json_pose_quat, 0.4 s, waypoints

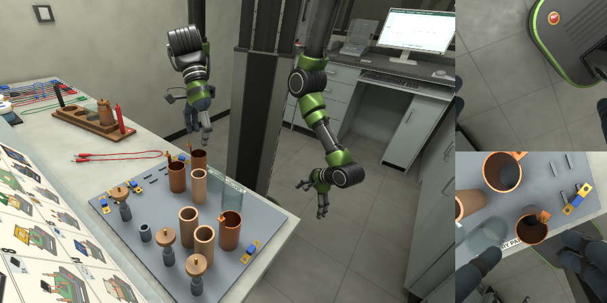R 406 -54 1009, 0 0 -100, -64 -77 0, 57, tips 0 -38 146, 12 36 147, -12 36 146. L 166 315 674, -11 -10 -99, -69 -71 15, 126, tips 0 75 145, 12 -74 147, -12 -74 147. Base. Camera 915 205 1337, -79 -26 -56, -35 93 6
{"right": {"position": [0.406, -0.054, 1.009], "rotation": [0.002, 0.940, -0.340, -0.001], "gripper": 0.057, "thumb": [0.000, -0.038, 0.146], "index": [0.012, 0.036, 0.147], "middle": [-0.012, 0.036, 0.146]}, "left": {"position": [0.166, 0.315, 0.674], "rotation": [0.066, 0.923, -0.378, -0.033], "gripper": 0.126, "thumb": [0.000, 0.075, 0.145], "index": [0.012, -0.074, 0.147], "middle": [-0.012, -0.074, 0.147]}, "base": [0.000, 0.000, 0.000]}

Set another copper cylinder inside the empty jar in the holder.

{"right": {"position": [0.407, -0.054, 0.958], "rotation": [0.001, 0.940, -0.341, -0.001], "index": [0.012, 0.037, 0.147], "middle": [-0.012, 0.037, 0.146]}, "left": {"rotation": [0.066, 0.923, -0.378, -0.032]}}
